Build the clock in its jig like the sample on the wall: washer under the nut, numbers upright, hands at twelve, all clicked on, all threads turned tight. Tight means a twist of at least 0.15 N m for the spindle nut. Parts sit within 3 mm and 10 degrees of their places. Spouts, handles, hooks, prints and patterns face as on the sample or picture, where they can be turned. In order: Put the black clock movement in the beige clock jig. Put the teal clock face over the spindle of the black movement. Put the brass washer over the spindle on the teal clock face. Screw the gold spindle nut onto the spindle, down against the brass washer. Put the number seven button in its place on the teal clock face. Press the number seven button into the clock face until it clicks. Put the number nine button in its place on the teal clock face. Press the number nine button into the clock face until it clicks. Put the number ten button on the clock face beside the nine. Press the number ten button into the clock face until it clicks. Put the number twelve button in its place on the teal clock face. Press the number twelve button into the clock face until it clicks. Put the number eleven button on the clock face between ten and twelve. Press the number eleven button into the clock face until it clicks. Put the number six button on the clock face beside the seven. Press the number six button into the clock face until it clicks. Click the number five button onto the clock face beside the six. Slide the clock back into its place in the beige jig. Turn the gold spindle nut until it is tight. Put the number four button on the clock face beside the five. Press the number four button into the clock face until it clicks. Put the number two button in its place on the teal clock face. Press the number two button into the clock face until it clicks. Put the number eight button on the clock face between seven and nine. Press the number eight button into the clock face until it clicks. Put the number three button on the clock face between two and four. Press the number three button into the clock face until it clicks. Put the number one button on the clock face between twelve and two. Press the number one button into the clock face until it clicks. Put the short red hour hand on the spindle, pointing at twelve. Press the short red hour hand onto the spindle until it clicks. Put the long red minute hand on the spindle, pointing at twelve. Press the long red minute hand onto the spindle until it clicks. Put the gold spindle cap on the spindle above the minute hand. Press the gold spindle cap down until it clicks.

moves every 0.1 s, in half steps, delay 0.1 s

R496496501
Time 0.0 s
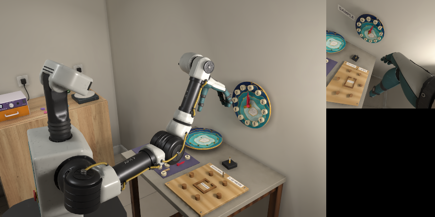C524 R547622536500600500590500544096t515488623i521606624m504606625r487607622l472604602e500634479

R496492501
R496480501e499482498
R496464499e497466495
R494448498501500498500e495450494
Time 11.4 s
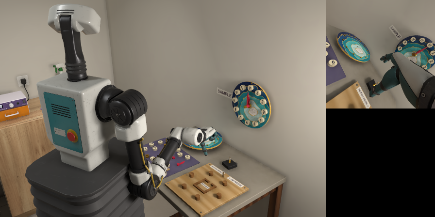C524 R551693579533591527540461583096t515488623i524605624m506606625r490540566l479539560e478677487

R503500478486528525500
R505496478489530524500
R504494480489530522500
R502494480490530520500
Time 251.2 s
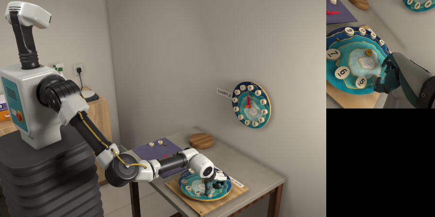C524 R548718521501600498565501576021t516522605i517573608m506544574r490540566l479540559e462652473

R497528503
R497520503t500498504
R497506503
R497492503
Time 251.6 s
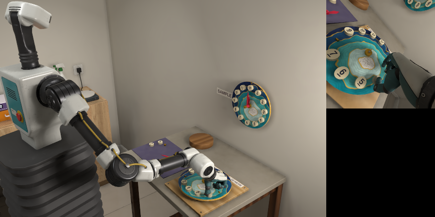C524 R548718521500600498565501576022t517521605i517573608m506544574r490540566l479540559e462652473

R498482501
R496474501
R493466502
R495462503t500501499
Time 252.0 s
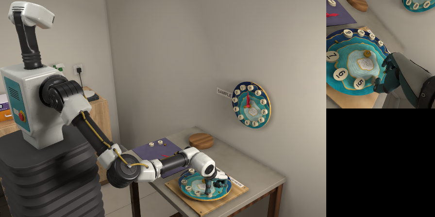C524 R549715521500600499565500576023t517520609i517573608m506544574r490540566l479540559e462649469

R496462501t500501498
R498470501
R498484501
hold
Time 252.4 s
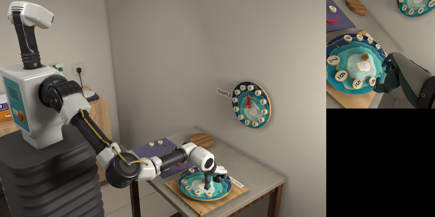C524 R548709521501600500565500576022t517521607i517573608m506544574r490540566l479540559e463646466

hold
hold
B506504507
B517511518
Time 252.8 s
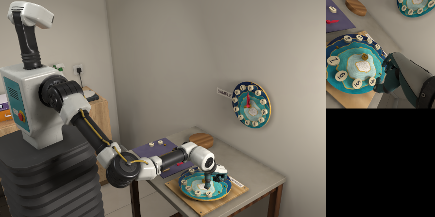C524 R548709523501600500565500576022t517521607i517573608m506544574r490540566l479540559e464646467

B527518530
B535524539
B539527544
B539527544
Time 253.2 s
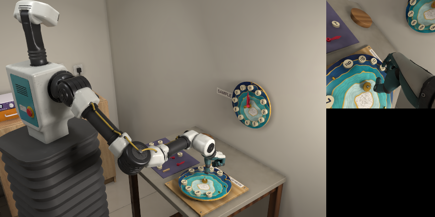C524 R551709560500600500556500583022t517521607i517573608m506544574r490540566l479540559e473647495

B534524539
B527519531
B516511519
hold
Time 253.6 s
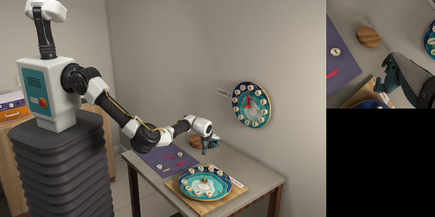C524 R550709591500600499548501588022t517521607i517573608m506544574r490540566l479540559e479646517

hold
hold
hold
hold
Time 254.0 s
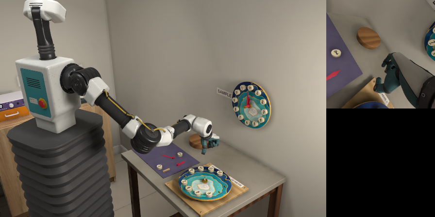C524 R550709589500600500548500588022t517521607i517573608m506544574r490540566l479540559e479646517

hold
hold
hold
hold
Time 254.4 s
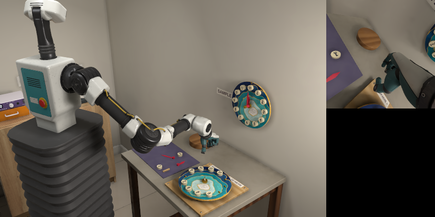C524 R550709590501600500548500588022t517521607i517573608m506544574r490540566l479540559e479646518

hold
hold
R488488507500498500500
R474482515500494500500
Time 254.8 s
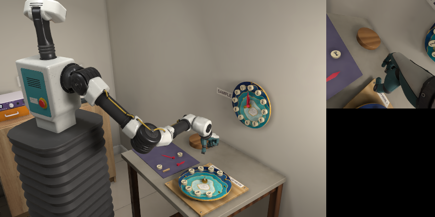C524 R550708590500600500548500588022t517521607i517573608m506544574r490540566l479540559e479646517

R453486532500488500500
R430500545500484500500
R409510558500480500500
R399514565500476500500
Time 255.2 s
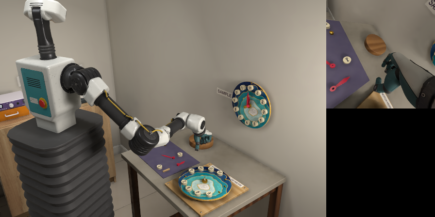C524 R537708599500600500538500592022t517521607i517573608m506544574r490540566l479540559e475650517

R397514569500474500500
R395514570500474500500
R398514567500476500500
R395516568499474502500
